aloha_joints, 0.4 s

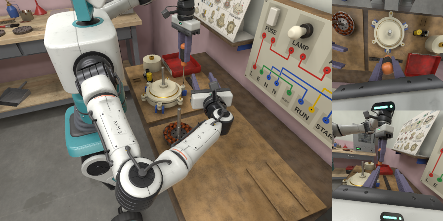R joints 11 80 -24 114 -12 45 -97, 425 -175 209, 28 96 -6, 96 -28 1, 55. L joints 107 10 -84 86 106 -99 -90, 425 -9 212, 0 0 -100, -21 98 0, 29. Torso joints 361. Base. Camera 68 -761 649, 25 70 -67, 94 -35 -2
[1.859, 0.178, -1.465, 1.505, 1.844, -1.736, -1.562, 0.23, 0.199, 1.390, -0.421, 1.990, -0.211, 0.791, -1.697, 0.43, 0.361, 0.000, 0.000, 0.000]

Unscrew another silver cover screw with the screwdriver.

[1.810, 0.168, -1.417, 1.499, 1.798, -1.775, -2.226, 0.00, 0.201, 1.388, -0.422, 1.989, -0.214, 0.791, -1.696, 0.43, 0.361, 0.000, 0.000, 0.000]
